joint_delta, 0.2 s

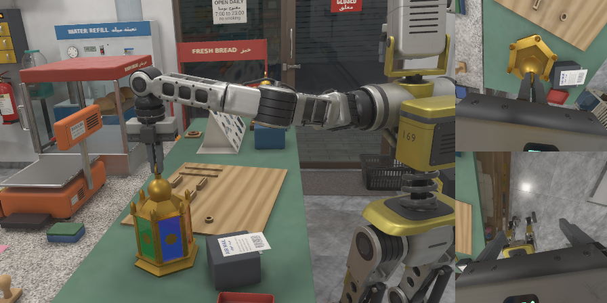R joints 154 38 -125 90 -44 101 -139, 388 -217 416, 0 0 -100, 0 -100 0, 110. L joints 66 128 -66 68 -78 99 -76, 48 713 257, 1 0 -100, -36 -93 0, 6. Torso joints 464. Base. Camera -832 767 603, 91 -24 -34, -27 -96 -5

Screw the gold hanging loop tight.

L500499500496500500497535
